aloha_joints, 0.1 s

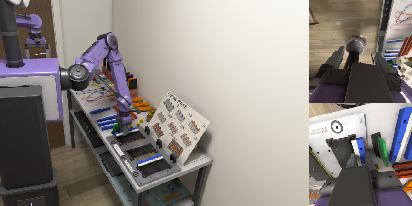R joints 121 32 -45 127 115 -30 106, 165 -494 25, 0 0 -100, 97 23 0, 28. L joints 142 -13 38 68 12 -90 67, 515 -46 374, 0 0 -100, 0 -100 0, 94. Torso joints 830. Base. Camera -1060 -198 923, 82 -32 -48, -32 -94 9
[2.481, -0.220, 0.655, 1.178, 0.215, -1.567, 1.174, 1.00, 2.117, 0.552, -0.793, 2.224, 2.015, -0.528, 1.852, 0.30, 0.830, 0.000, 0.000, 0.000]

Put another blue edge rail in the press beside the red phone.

[2.477, -0.223, 0.654, 1.172, 0.216, -1.570, 1.176, 1.00, 2.105, 0.563, -0.780, 2.209, 2.020, -0.525, 1.845, 0.01, 0.830, 0.000, 0.000, 0.000]
